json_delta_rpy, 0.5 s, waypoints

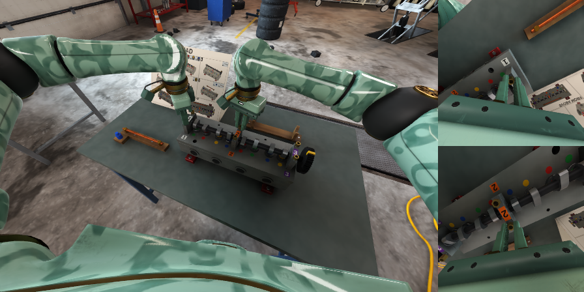R 500 -11 166, 0 0 -100, 50 87 0, 12. L 497 189 167, 0 1 -100, 86 51 0, 12. Base. Camera 134 11 530, 59 9 -80, 15 -99 0

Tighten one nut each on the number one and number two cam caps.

{"right": {"position": {"x": -0.2, "y": 0.8, "z": 0.9}, "rotation": {"roll": 0.0, "pitch": 0.0, "yaw": -67.8}, "grip": 0.00}, "left": {"position": {"x": 0.5, "y": 0.0, "z": -0.6}, "rotation": {"roll": -0.2, "pitch": 0.1, "yaw": -67.8}, "grip": 0.00}, "base": {"forward": -0.1, "left": 0.2, "turn_left": 0.0}}
